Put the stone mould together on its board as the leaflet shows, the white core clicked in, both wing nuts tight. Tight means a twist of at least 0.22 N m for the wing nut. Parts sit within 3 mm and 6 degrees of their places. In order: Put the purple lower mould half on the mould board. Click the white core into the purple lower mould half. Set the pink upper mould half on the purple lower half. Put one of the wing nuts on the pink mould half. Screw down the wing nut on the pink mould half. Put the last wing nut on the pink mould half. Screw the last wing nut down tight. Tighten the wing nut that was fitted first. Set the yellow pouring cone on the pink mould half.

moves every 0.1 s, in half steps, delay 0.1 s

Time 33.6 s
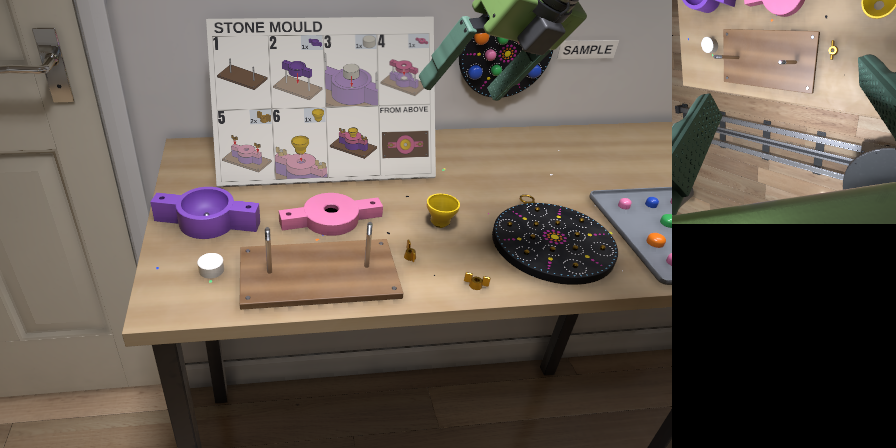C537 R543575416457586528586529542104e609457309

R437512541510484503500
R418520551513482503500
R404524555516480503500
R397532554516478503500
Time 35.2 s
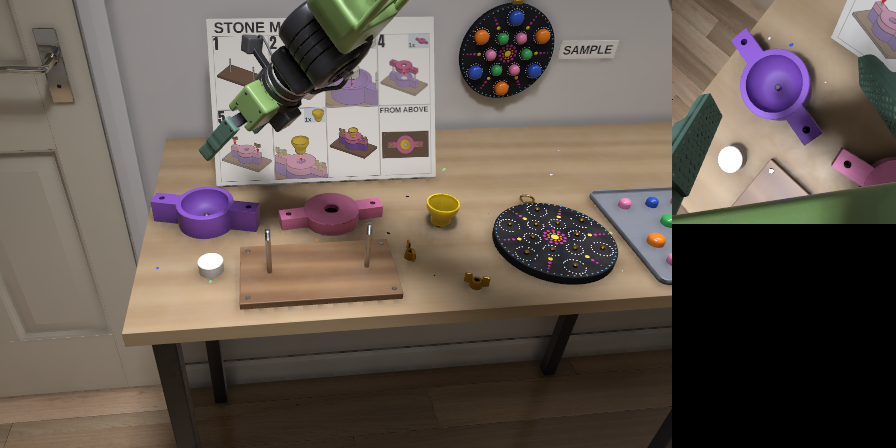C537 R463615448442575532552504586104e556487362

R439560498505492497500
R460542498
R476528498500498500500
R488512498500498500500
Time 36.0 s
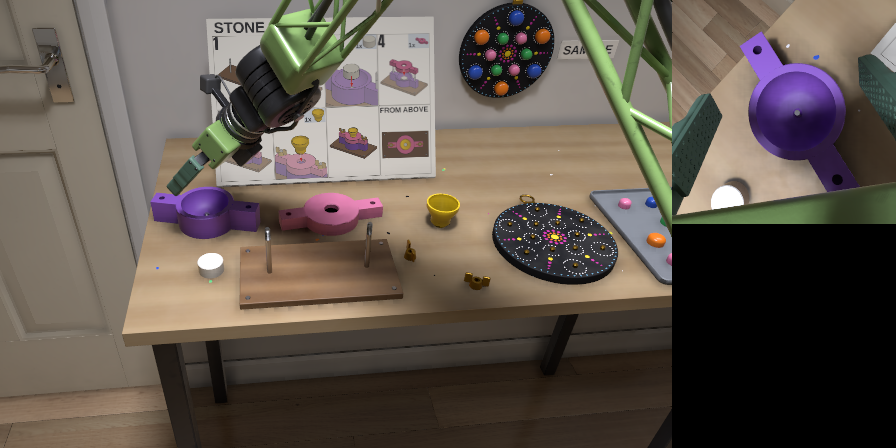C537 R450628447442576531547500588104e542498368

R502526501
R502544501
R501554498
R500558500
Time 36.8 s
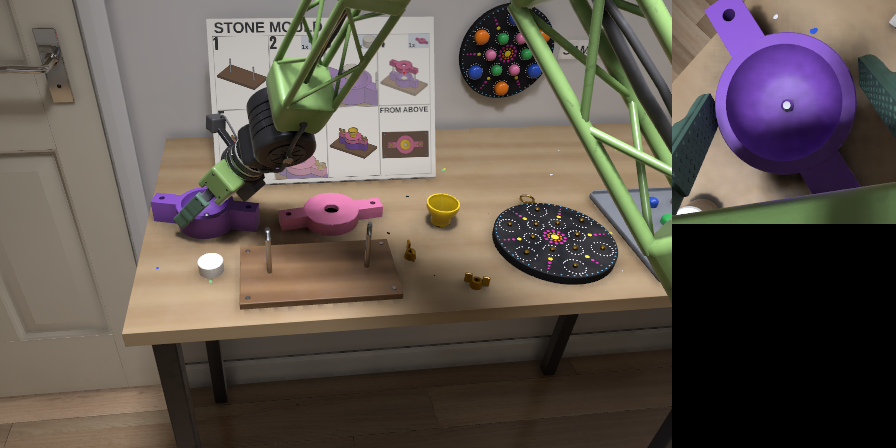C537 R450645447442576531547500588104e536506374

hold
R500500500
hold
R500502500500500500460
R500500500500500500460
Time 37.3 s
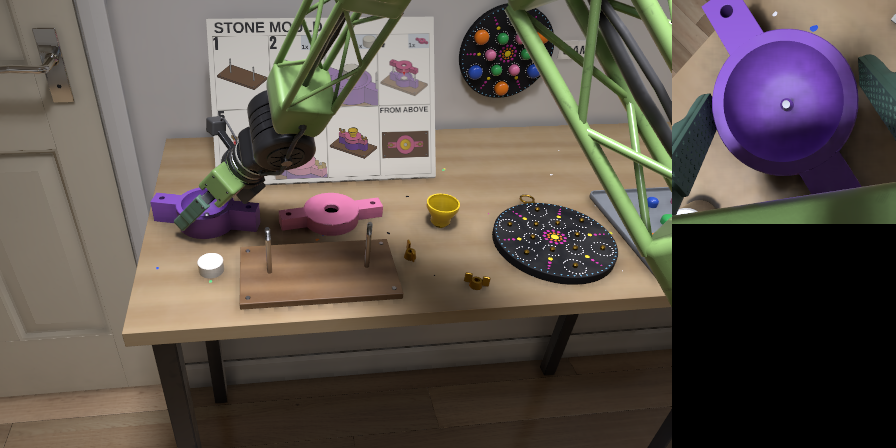C537 R450645447442576531547500588103e536507375

R500500500500500500460
R500500500500500500490
R500500500500500500490
R500500500500500500490
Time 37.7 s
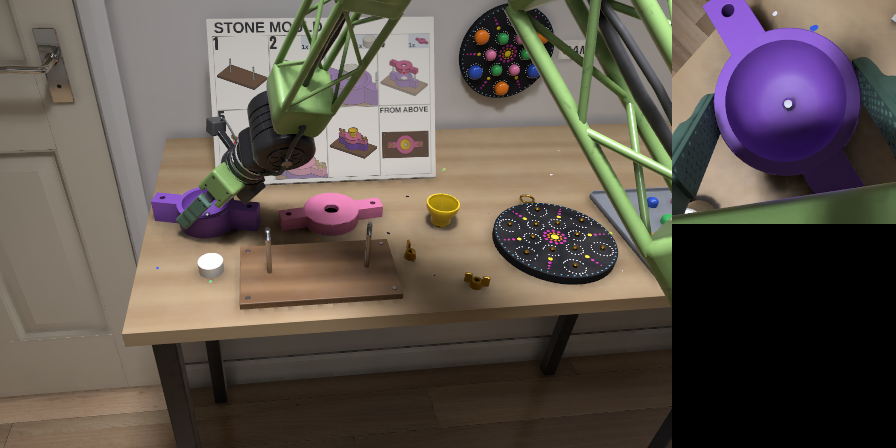C537 R450645447442576531547500588095e536507375

R500496500
R501482498
R504464495
R521442484502496501500
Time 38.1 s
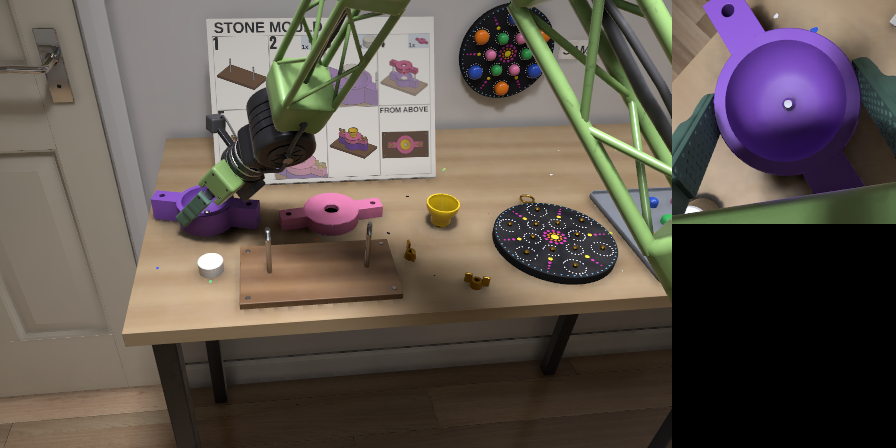C537 R451643447443576530547500588095e536506374

R543428471502492501500
R563428459500490500500
R574440450498490499500
R580450445500488500500
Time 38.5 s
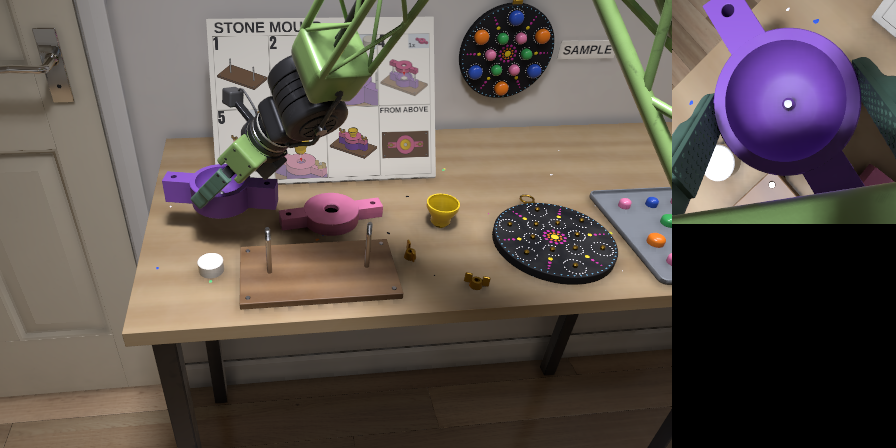C537 R461629440441576528542500591095e546495367

R583454442500488500500
R586460442498488499500
R587464440498486499500
R590470440500486500500
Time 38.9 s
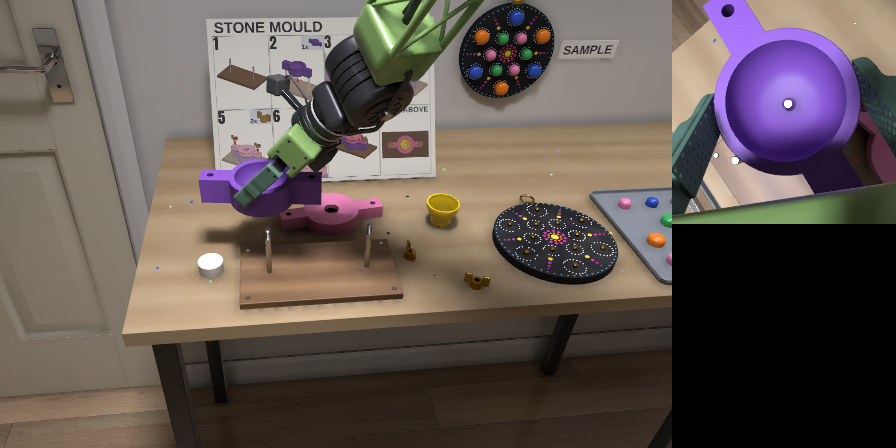C537 R479619427439576522533500594095e561483357

R589478441500488500500
R574494450500488500500
R556508461500490500500
R530518480
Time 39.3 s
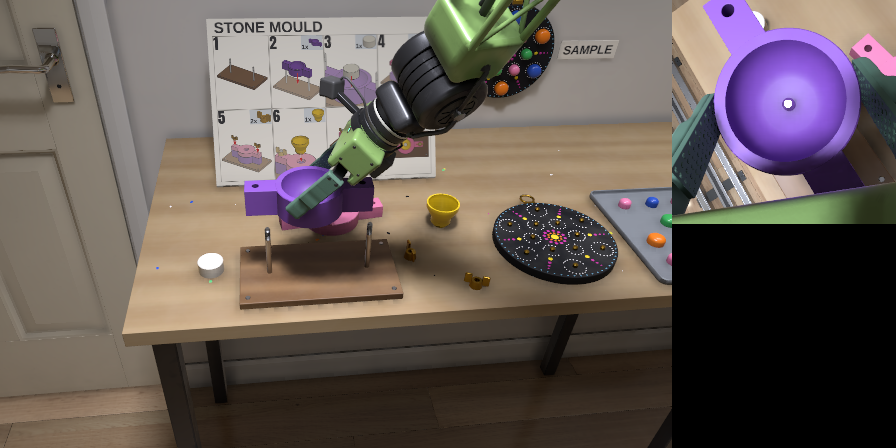C537 R496616416437575517524499597095e574474350

R511516493
R500512500
hold
hold
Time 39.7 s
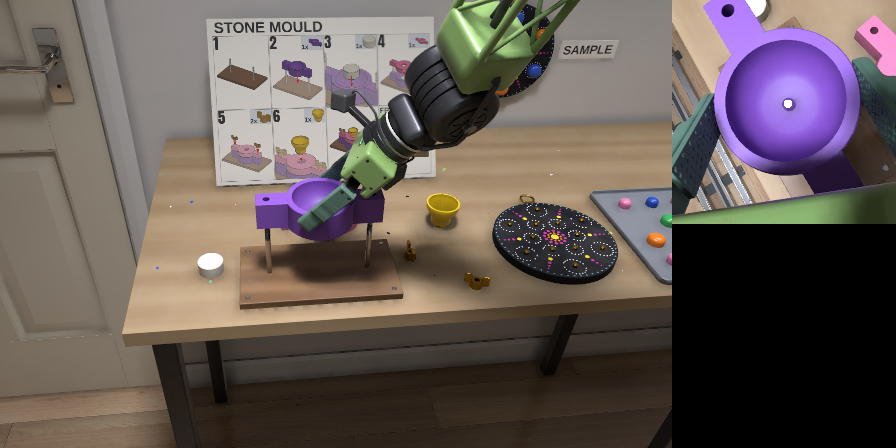C537 R499619414437576516523499597095e575475351

hold
R500504500
R500508500
R500514500
R501518498
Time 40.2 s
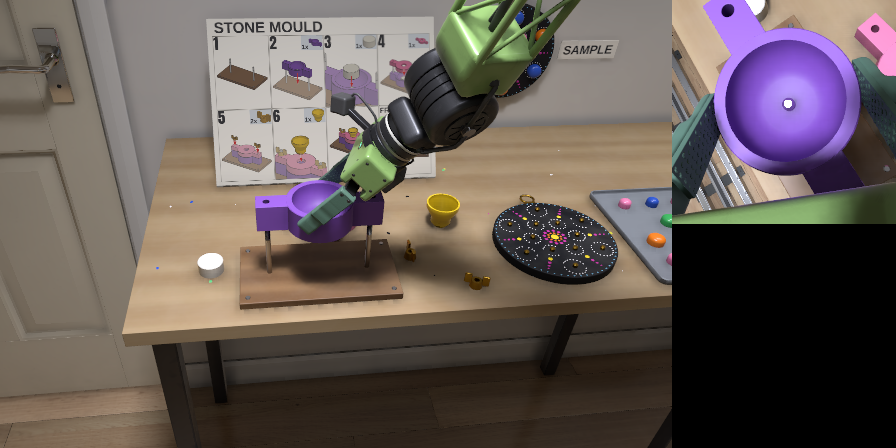C537 R499620414437576516523499597095e574475352

R500520500
R500520500
R500518500
R500518500
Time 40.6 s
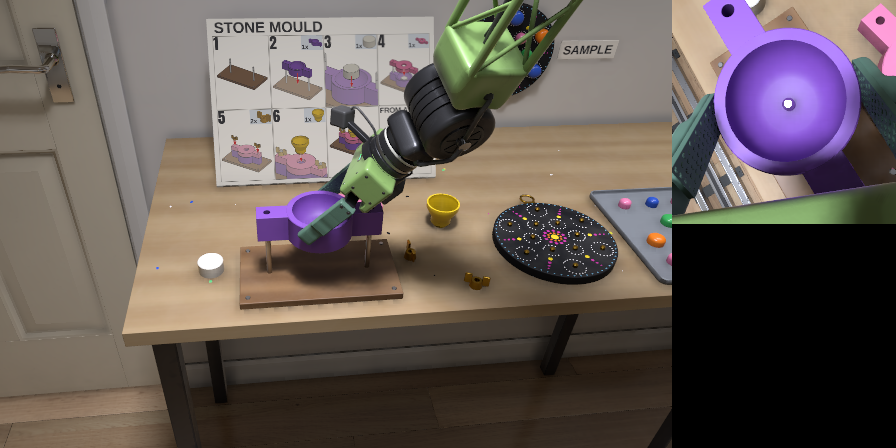C537 R499625414437576516523499597095e572477355

R500514500
R500508500
hold
hold
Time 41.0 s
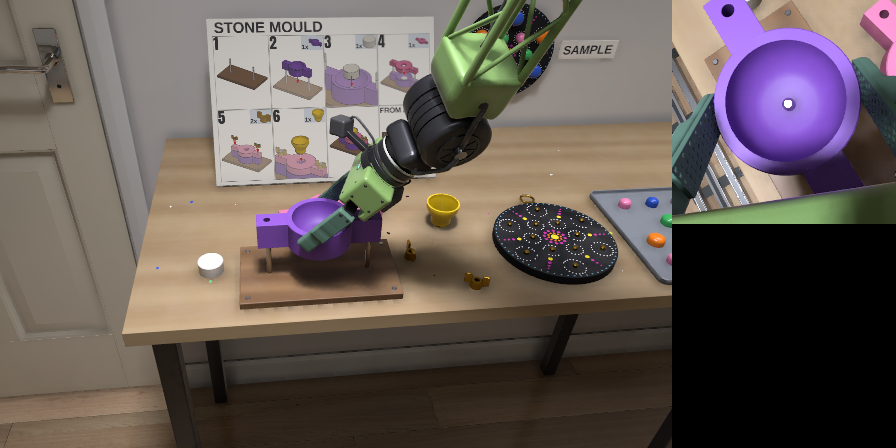C537 R499628414437576516523499597095e570479357

R500510500
R500522500
R500536500
R501546498
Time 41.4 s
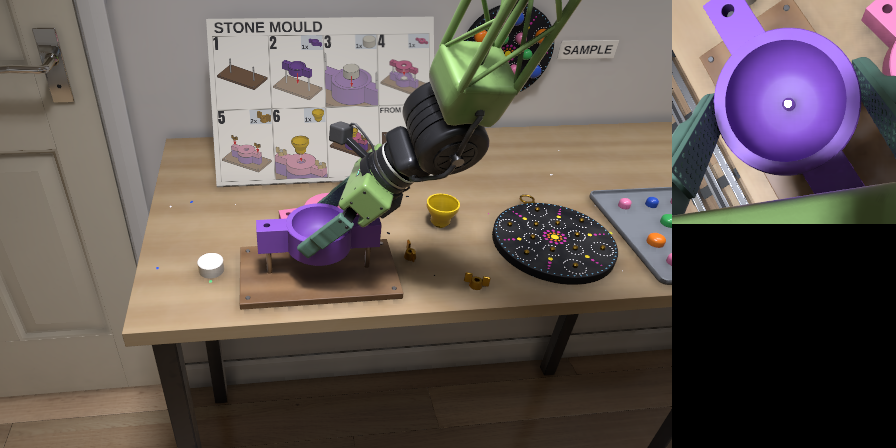C537 R498631414437576516523499597095e569480359

R500548500
R500542500
R502528501
R502516501
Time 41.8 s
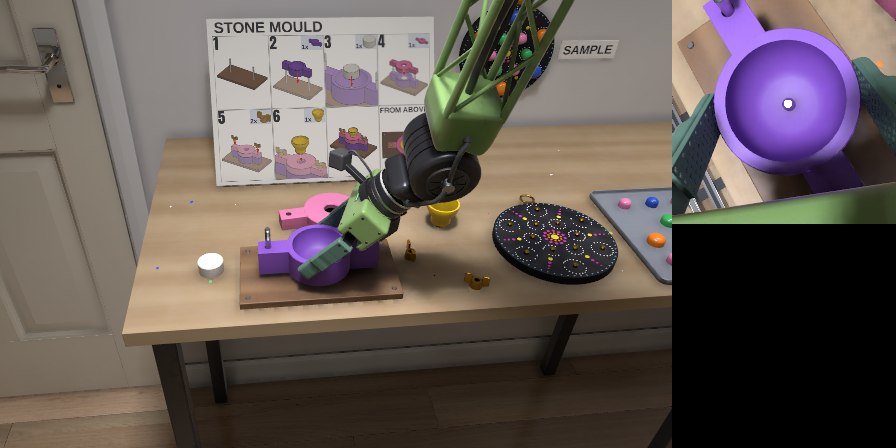C537 R498640414437576516523499597095e564486366

R501506498
R500502500500500500510
hold
hold
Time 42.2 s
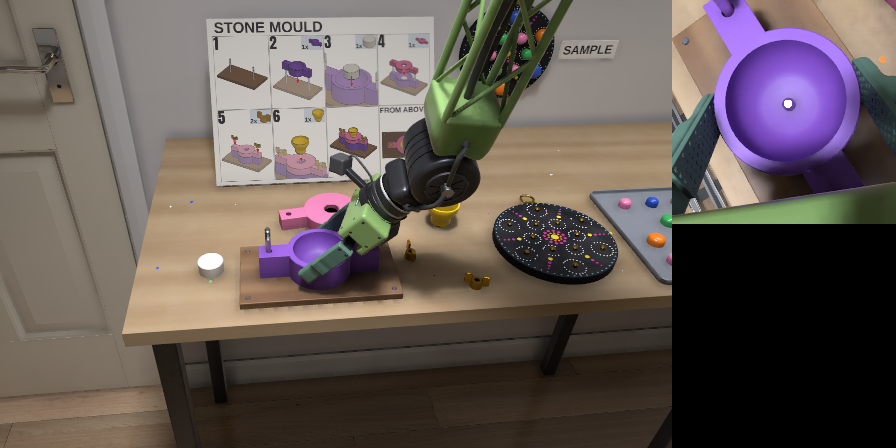C537 R499642414437576515523500597098e563488368

hold
hold
hold
R500482500
R498466499
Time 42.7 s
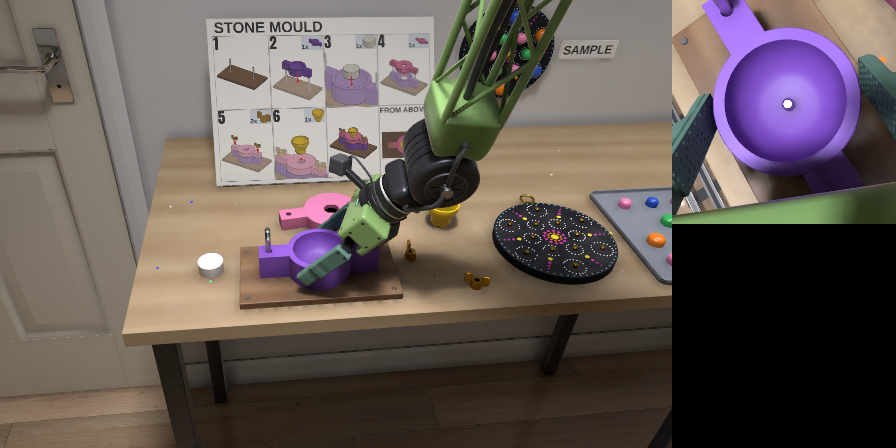C537 R499642414437576515523500597104e563488368

R487454497498498493500
R474456499498494487500
R470466498497492485500
R469484500496492483500
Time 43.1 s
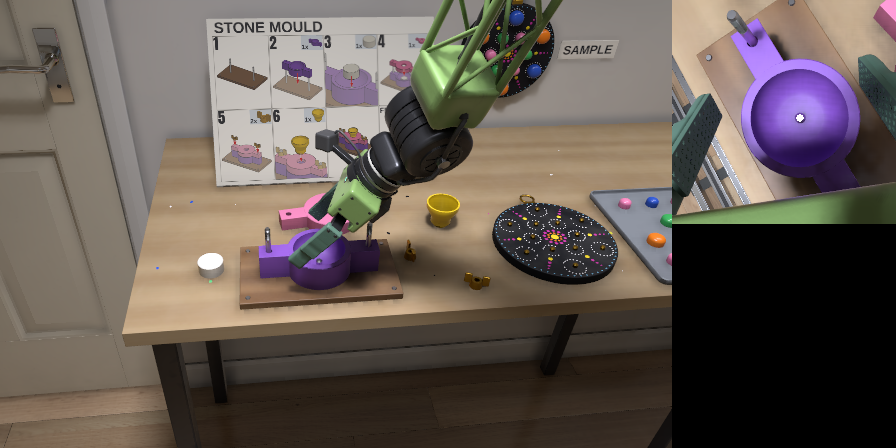C537 R496634414440579513521500598104e565482360

R466494500496492483460
R467498501497492485460
R467502501499492483460
R467504499499492483461
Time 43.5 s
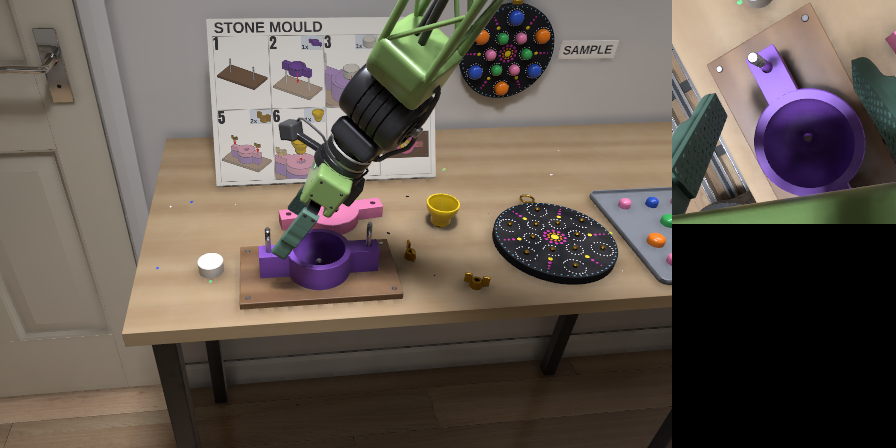C537 R488632414451587507514500599088e562482357

R467506499499492483500
R467508501497492482500
R463510500498490480500
R460510501500488479500
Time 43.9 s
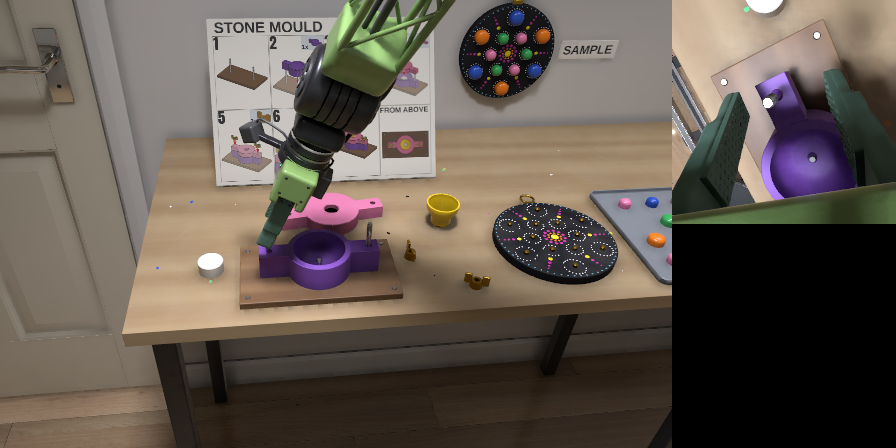C537 R480633414462593503508500600055e555485357

R457514501500488479500
R451520503498488475500
R445522503500486469500
R442532503503486469500
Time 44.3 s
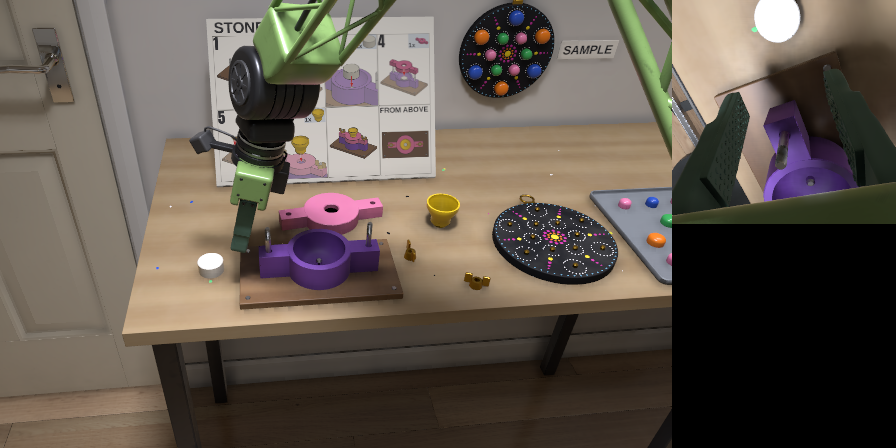C537 R470636414480598499498501600055e544491358

R445538503503486471500
R458534504502488479500
R477526502502494488500
R494512500501498496500
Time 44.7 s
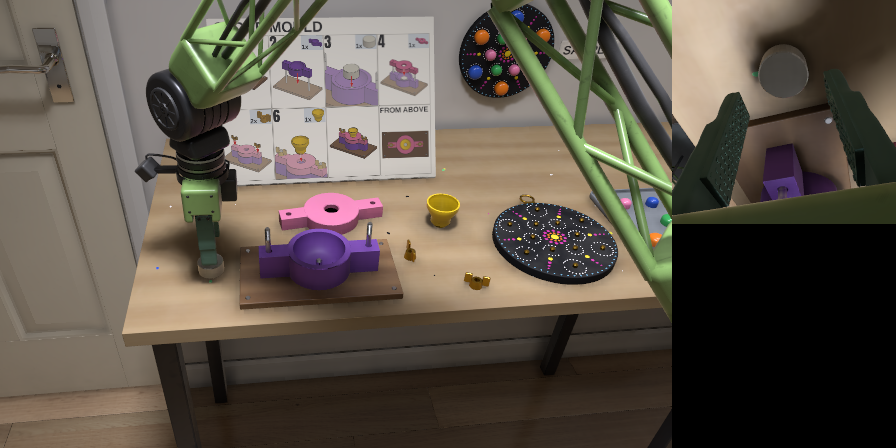C537 R459644415499600500489500599055e528503360

hold
hold
hold
R498508499
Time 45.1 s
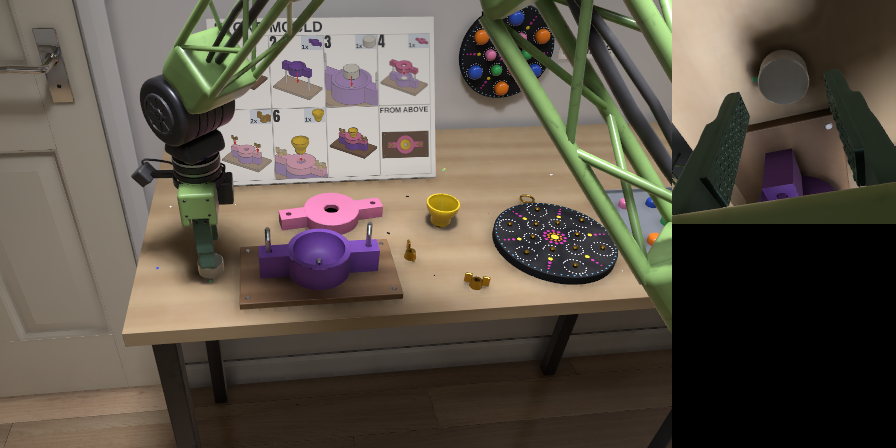C537 R459645415500600500488500599055e526504360

R498516499
R498524499
R500528500
R500526500
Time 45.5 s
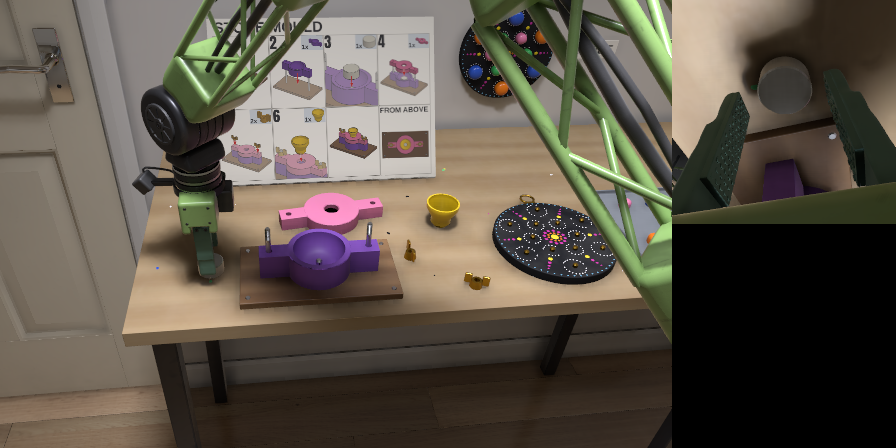C537 R459649415500600500488500599055e524506361

R500518500
R500508500
hold
hold
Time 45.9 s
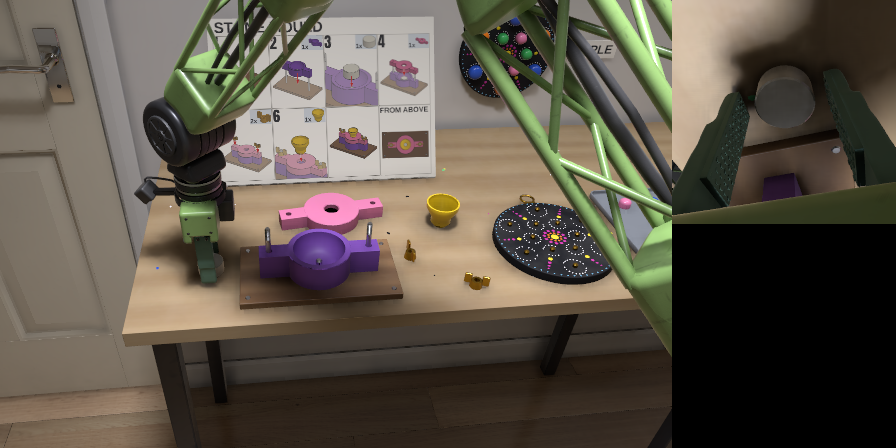C537 R459652415500600500488500599055e523508362

R500500500500500500460
R500500500500500500460
R500500500500500500460
R500500500500500500460
R500500500500500500490
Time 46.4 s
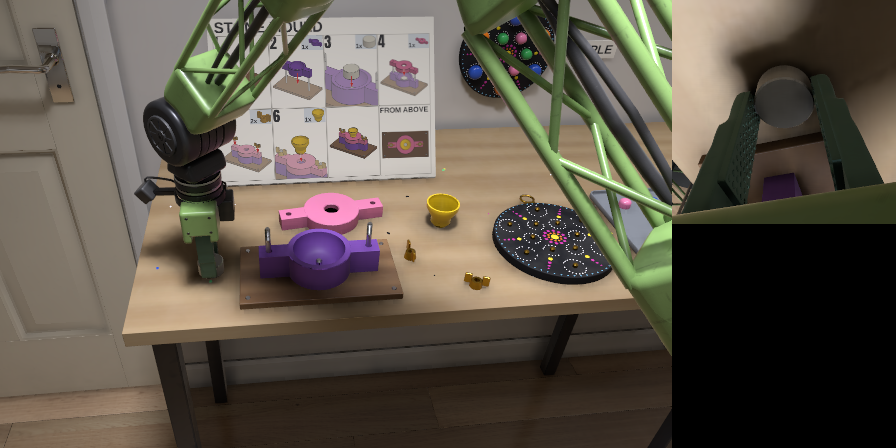C537 R459652415500600500488500599038e523508362

R500500500500500500490
R500498500500500500490
R500484500
R502462501
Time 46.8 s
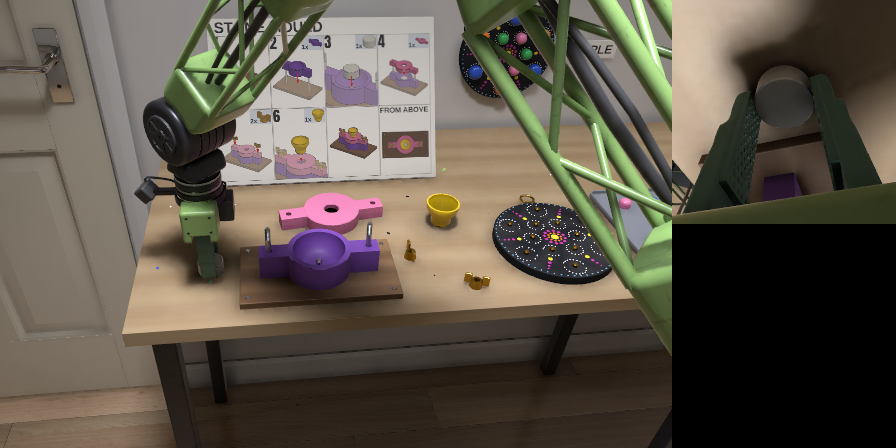C537 R459652415500600500488500599037e523508362

R507434501
R517414499
R537408497
R558416499
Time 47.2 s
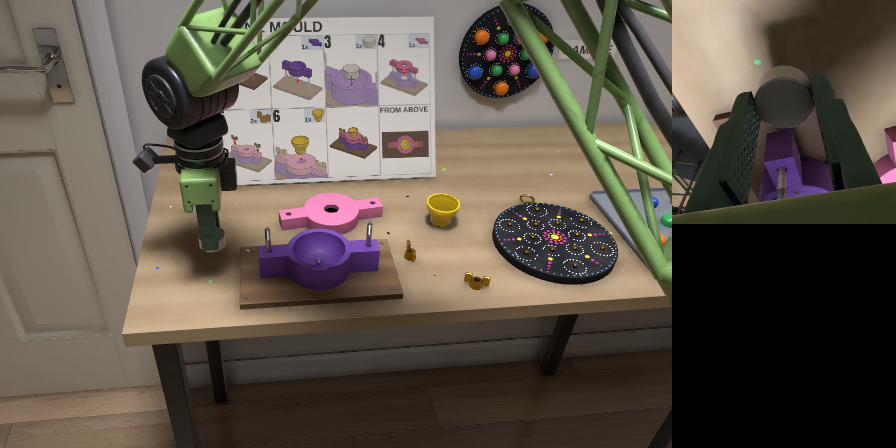C537 R462636415500600501488499599037e529501358

R578434498
R589450497
R598468496
R602484497
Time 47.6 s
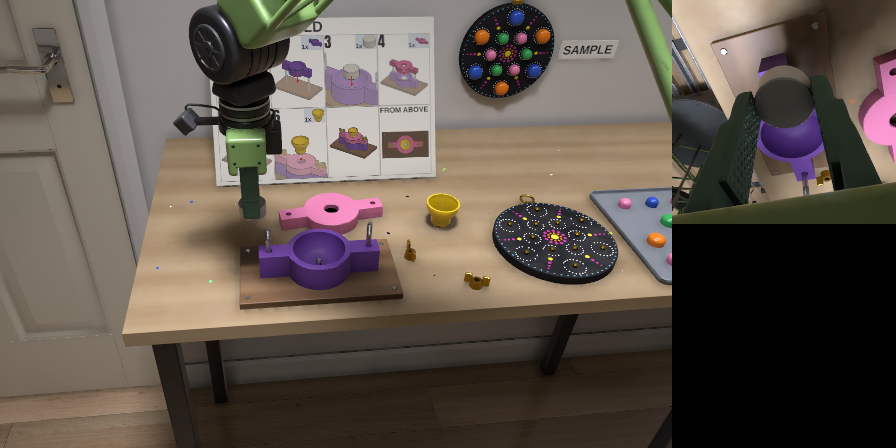C537 R479623414500600500488499599037e544488353

R596510498
R583536497
R554560498
R526568501
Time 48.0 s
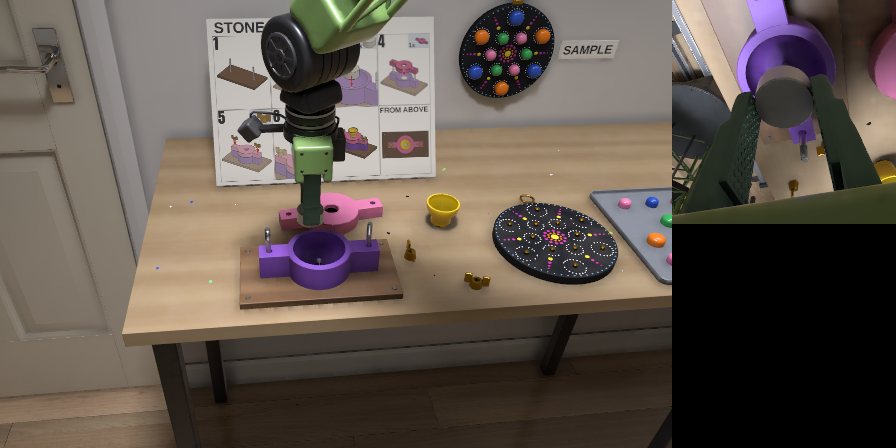C537 R499627413500600500488500599037e555483352

R507552501
R501526498
R500508500
hold
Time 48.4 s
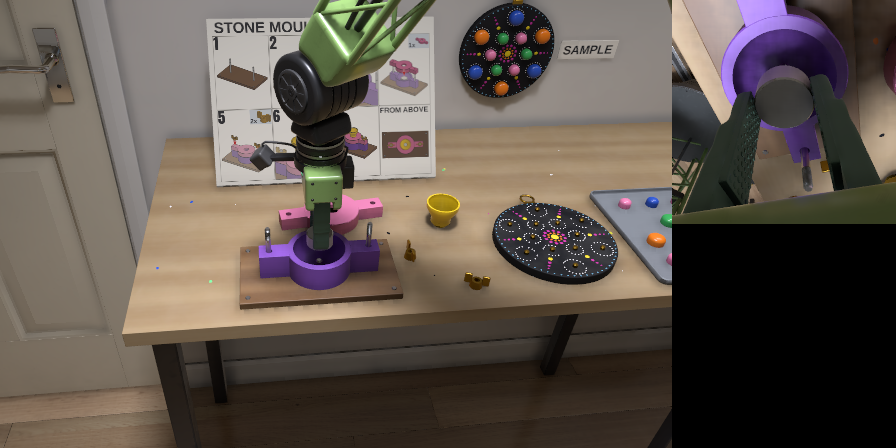C537 R501636413500600500488500599037e552486357

R500500500
hold
R500502500
R500508500
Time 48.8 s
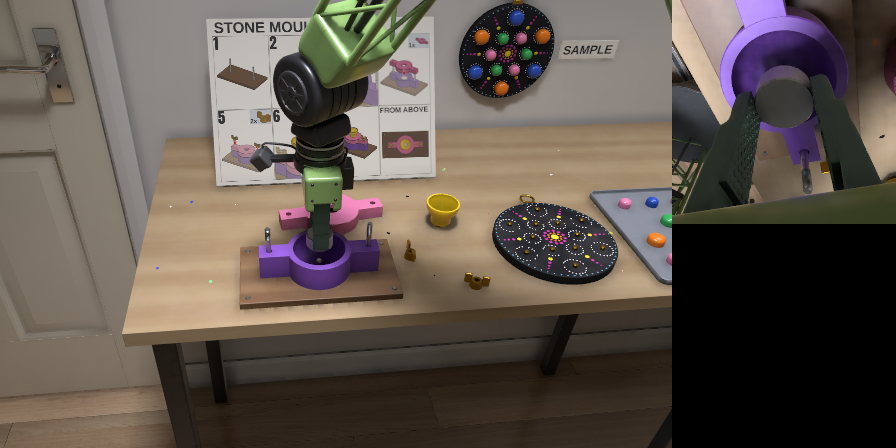C537 R501637414500600500488500599037e552486357

R500514500
R498524499
R498532499499500502500
R500530500
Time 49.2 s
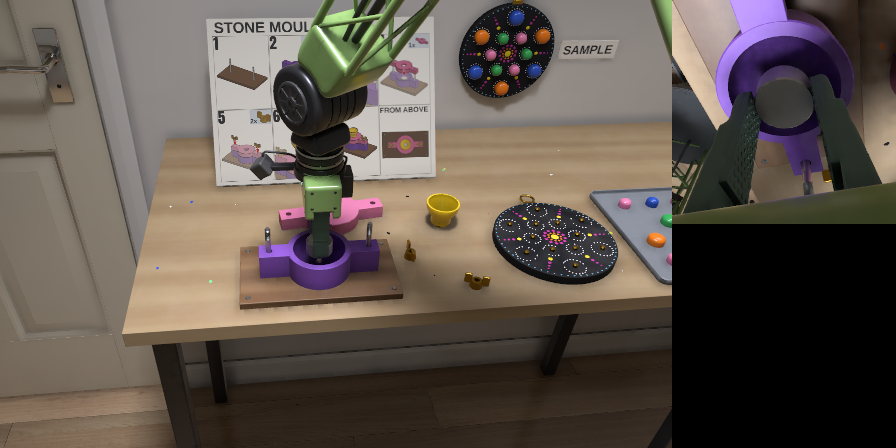C537 R501641413500600500488500599037e551488359

R502524501
R500522500
R500524500
R500522500
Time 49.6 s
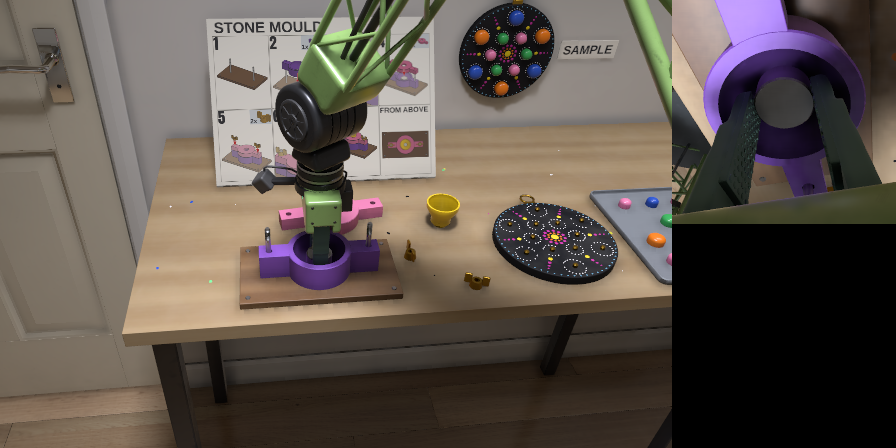C537 R501646413500600500488500599037e548491362

R500530500
R500536500
R500540500
R500536500
R500530500
R500518500
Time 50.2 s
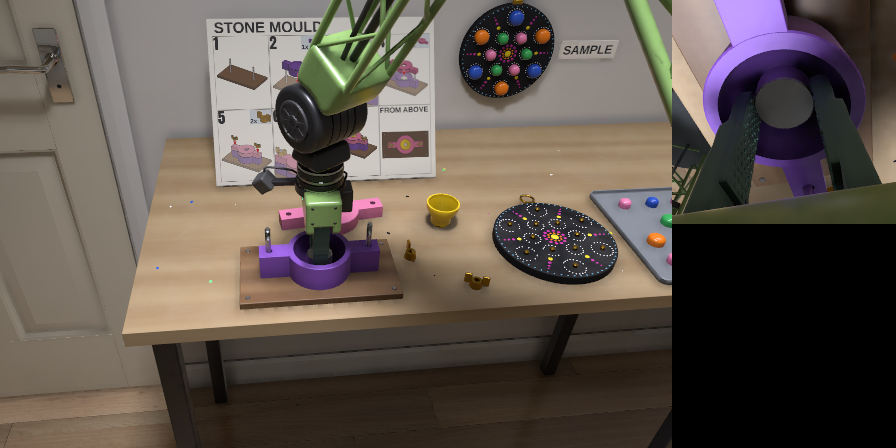C537 R501646413500600500488500599037e548491362

R500504500
R500496500
R500492500
R500490500
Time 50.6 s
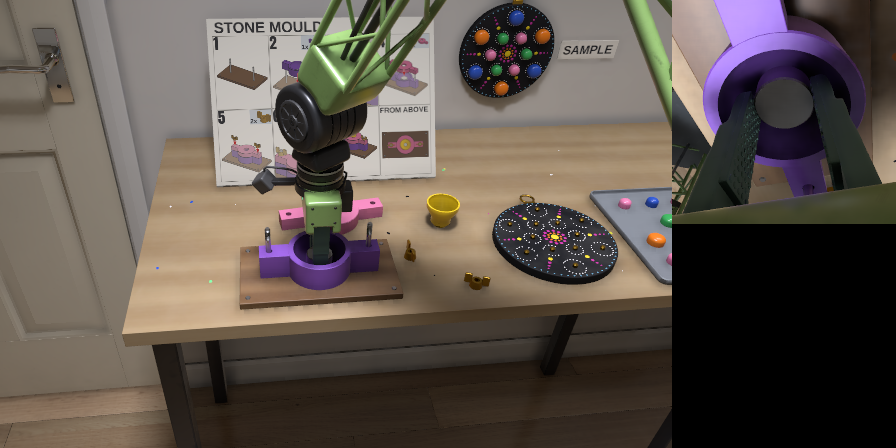C537 R501646413500600500488500599037e548491362

hold
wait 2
R500500500
R500504500
R500504500
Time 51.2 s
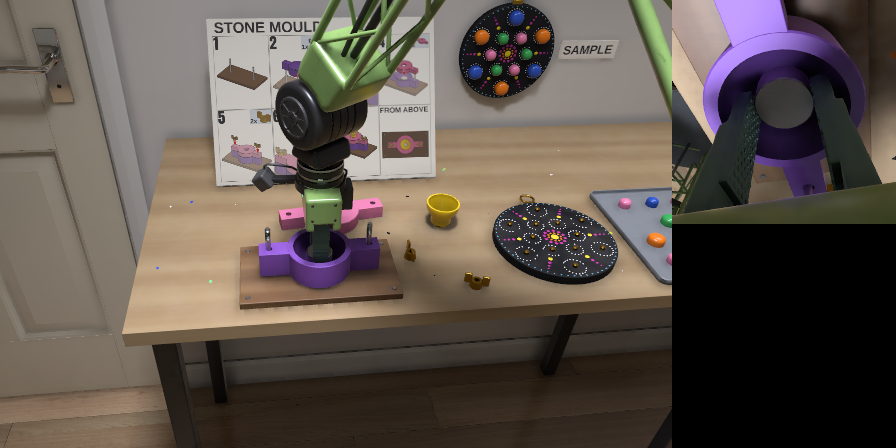C537 R501645413499600500488500599037e549490361

R500504500500500500510
R500500500500500500506
R500500500
hold
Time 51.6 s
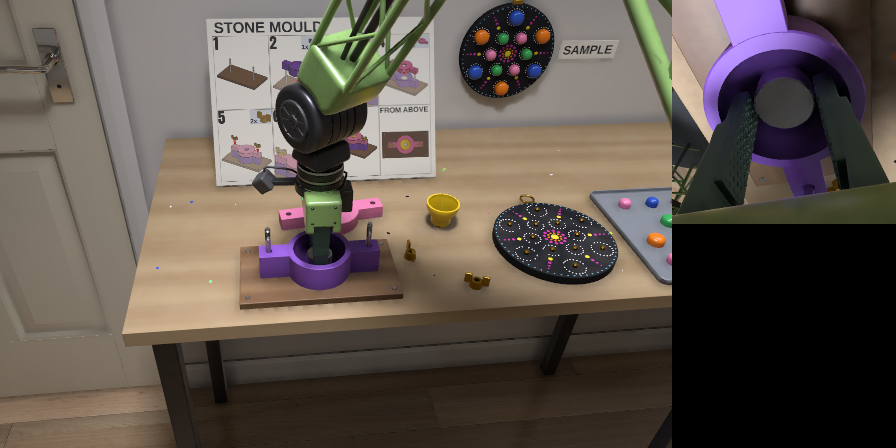C537 R501646413500600500488500599042e548491362

hold
hold
R500484500
R500466500
R501452508500504506500
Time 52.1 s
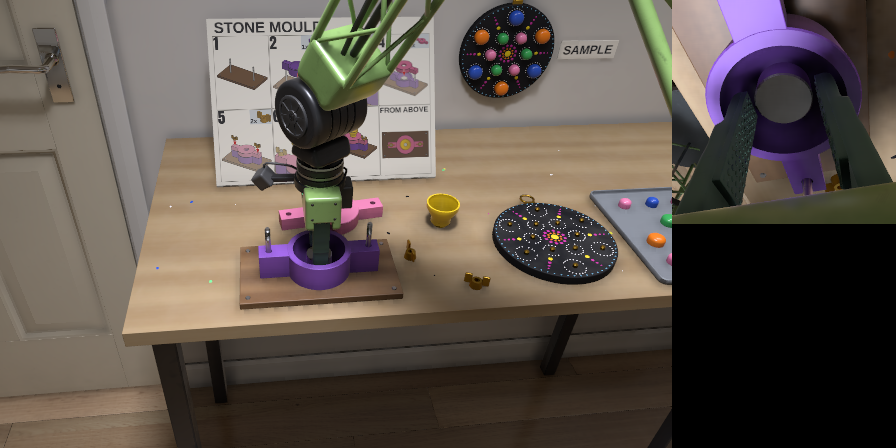C537 R501643413500600500488500599043e549490361

R500452521500506513500
R503462539498510521500
R503478552497514529540
R502492559499518533540
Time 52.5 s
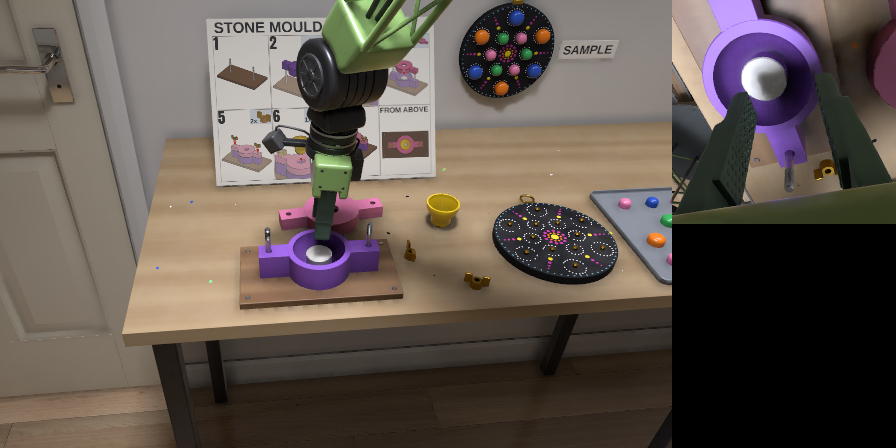C537 R501634420488599499495500600043e556486359

R503494558501518533540
R503496558503516531540
R503498555501514530540
R503500552502514528500
